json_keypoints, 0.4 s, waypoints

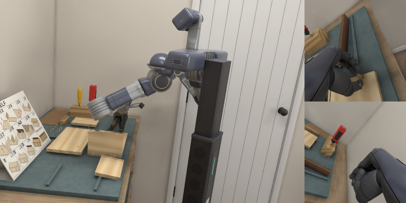R 442 -309 256, 40 14 -91, 85 31 42, 0, tips 21 44 80, 18 48 125, 6 44 75, -10 40 66, -22 39 60. L 400 23 69, 0 0 -100, -70 71 0, 20, tips 15 -29 124, 23 -64 125, 6 -64 125, -10 -40 66, -21 -39 59. Base. Camera -563 1378 678, 48 -84 -25, -85 -52 10
{"right": {"points": [394.7, -326.0, 364.5, 433.6, -312.2, 251.4, 450.7, -306.0, 259.8], "thumb": [21.1, 44.3, 80.2], "index": [17.6, 47.6, 124.5], "middle": [6.3, 43.7, 74.5], "ring": [-10.2, 39.8, 66.4], "little": [-22.4, 38.9, 59.8]}, "left": {"points": [399.5, 23.8, 189.1, 385.6, 37.8, 69.0, 413.6, 9.2, 69.1], "thumb": [14.8, -29.2, 124.3], "index": [23.4, -64.1, 125.3], "middle": [6.2, -64.3, 125.0], "ring": [-9.5, -40.0, 66.3], "little": [-20.9, -39.0, 59.4]}, "base": [0.0, 0.0, 0.000]}

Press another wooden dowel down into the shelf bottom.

{"right": {"points": [394.6, -326.2, 364.5, 433.5, -312.3, 251.4, 450.6, -306.1, 259.7], "thumb": [21.6, 44.5, 80.8], "index": [16.9, 48.2, 124.5], "middle": [6.4, 43.7, 74.4], "ring": [-10.1, 39.8, 66.3], "little": [-22.3, 38.2, 60.6]}, "left": {"points": [395.8, 36.8, 203.4, 381.7, 51.0, 83.3, 410.0, 22.1, 83.4], "thumb": [14.8, -28.9, 124.3], "index": [23.6, -64.4, 125.3], "middle": [6.1, -64.8, 125.7], "ring": [-9.6, -39.9, 66.3], "little": [-20.7, -39.0, 59.4]}}
